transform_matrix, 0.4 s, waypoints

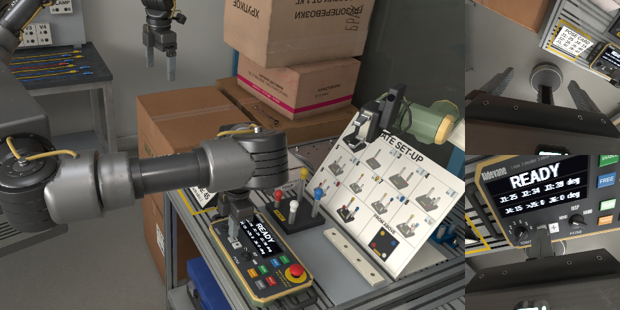R 534 -215 65, 0 0 -100, -20 -98 0, 0. L 551 188 377, 0 0 -100, 0 -100 0, 110. Base. Camera -45 -889 862, 54 65 -53, 79 -61 6
right matrix: 0.979 -0.203 0.002 0.534 -0.203 -0.979 0.001 -0.215 0.002 -0.001 -1.000 0.065; gripper: 0.000
left matrix: 1.000 0.000 -0.001 0.551 0.000 -1.000 0.001 0.188 -0.001 -0.001 -1.000 0.377; gripper: 0.110
base: 0.000 0.000 0.000

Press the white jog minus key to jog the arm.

right matrix: 0.979 -0.205 0.002 0.535 -0.205 -0.979 -0.001 -0.215 0.003 0.000 -1.000 0.057
left matrix: 1.000 -0.001 -0.001 0.551 -0.001 -1.000 0.000 0.189 -0.001 0.000 -1.000 0.376
